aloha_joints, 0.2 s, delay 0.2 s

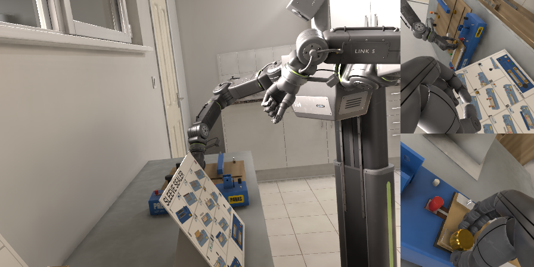R joints 58 71 -87 106 85 -32 -22, 456 -266 84, -1 -2 -100, 63 78 -2, 24, tips 11 21 104, 19 58 105, 5 57 105, -8 34 49, -18 33 45. L joints 123 76 -111 112 122 -64 -92, 471 269 367, 57 -2 -82, 34 92 21, 0, tips 15 -31 91, 16 -48 92, 6 -37 62, -8 -34 56, -18 -33 50. Torso joints 791. Base. Camera 1009 1031 535, -40 -90 -18, -90 42 -13
[2.153, 1.328, -1.944, 1.963, 2.128, -1.120, -1.612, 0.00, 0.015, -0.031, 0.091, 0.016, -0.048, 0.092, 0.006, -0.037, 0.062, -0.008, -0.034, 0.056, -0.018, -0.033, 0.050, 1.015, 1.234, -1.519, 1.847, 1.484, -0.567, -0.382, 0.30, 0.011, 0.021, 0.104, 0.019, 0.058, 0.105, 0.005, 0.057, 0.105, -0.008, 0.034, 0.049, -0.018, 0.033, 0.045, 0.791, 0.000, 0.000, 0.000]

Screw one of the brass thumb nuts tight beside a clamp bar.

[2.153, 1.328, -1.944, 1.963, 2.128, -1.120, -1.613, 0.00, 0.015, -0.031, 0.091, 0.016, -0.048, 0.092, 0.006, -0.037, 0.063, -0.009, -0.034, 0.056, -0.018, -0.033, 0.050, 1.043, 1.021, -1.419, 1.486, 1.998, -1.160, -1.564, 0.20, 0.012, 0.025, 0.104, 0.019, 0.053, 0.105, 0.005, 0.053, 0.105, -0.008, 0.034, 0.055, -0.018, 0.033, 0.050, 0.792, 0.000, 0.000, 0.000]
